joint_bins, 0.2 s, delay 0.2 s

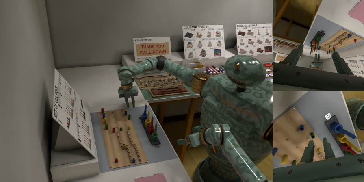R joints 107 84 -93 100 -116 117 103, 422 -459 99, -13 19 -97, -80 56 22, 25. L joints 91 38 -65 130 115 -76 21, 385 -7 197, -2 -71 -71, 100 -2 0, 80. Torso joints 219. Base. Camera 990 510 901, -45 -72 -53, -87 50 5

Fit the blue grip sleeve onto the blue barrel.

121 129 126 128 125 113 148 57 128 128 128 128 128 128 128 185 128 128 128 128
